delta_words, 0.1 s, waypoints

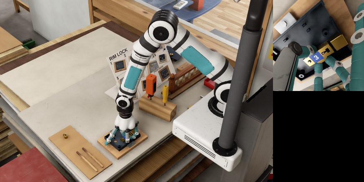R -51 1265 1165, 1 100 1, 68 0 -73, 24, tips 0 -19 146, 100 -32 140, 13 17 147, -11 16 146, -100 -32 140. Base. Camera 1303, 0 64 77, 100 0 0

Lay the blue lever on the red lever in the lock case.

R down 2 open 4t500499500i500500500m501502500r499502500l500500500 B500499500
